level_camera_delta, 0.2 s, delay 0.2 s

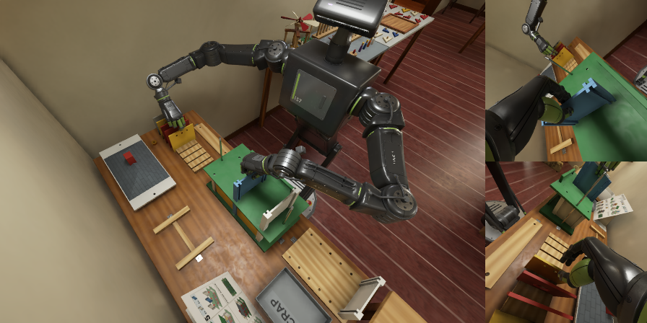R -282 788 760, 2 100 0, 64 -1 -76, 16, tips 15 31 125, 23 62 125, 6 63 125, -10 40 66, -21 39 60. L 59 680 418, -13 99 -6, 64 4 -77, 3, tips 15 -36 124, 24 -55 126, 6 -55 126, -10 -42 56, -22 -42 51. Base. Camera 939, 3 82 57, 100 -4 0

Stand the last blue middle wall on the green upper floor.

R500500500500500500501t500500500i500500500m500500500r500500500l500500499 L500477500500499500518t500508500i500490500m500490500r501502505l501503504
